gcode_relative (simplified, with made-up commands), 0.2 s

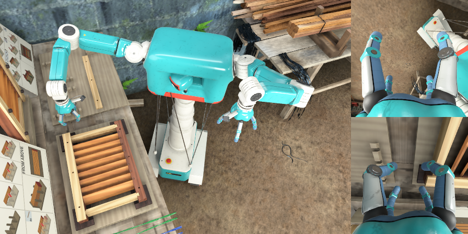R 369 -538 121, -1 1 -100, 98 -20 -1, 68, tips 0 -41 123, 40 0 123, 0 41 123, -41 0 123. L 416 235 343, 0 0 -100, 0 -100 0, 126, tips 0 73 123, 73 0 123, 0 -73 123, -73 0 123. Base. Camera 1086 32 1253, -59 -4 -81, -15 99 6

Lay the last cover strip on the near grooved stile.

T1 G91 G1 X-0.4 Y-0.2 Z0.4 A0.0 B0.0 C0.0 S68.6
T2 G91 G1 X0.3 Y-0.4 Z0.2
M100 (base) -3.6 4.4 -5.7
